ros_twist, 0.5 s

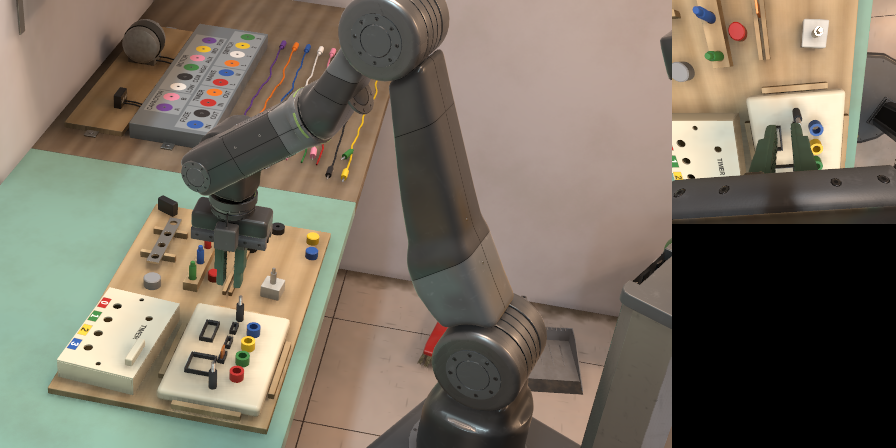R 489 33 109, 0 1 -100, -86 -51 0, 15. Base. Camera -423 990 1107, 50 -66 -56, -76 -64 8

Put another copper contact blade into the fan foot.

twist: {linear: {x: 0.147, y: -0.177, z: -0.045}, angular: {x: -0.01, y: 0.00, z: 0.00}}
gripper: {position: 0.015}
cmd_vel: {linear: {x: 0.000, y: 0.000}, angular: {z: 0.000}}
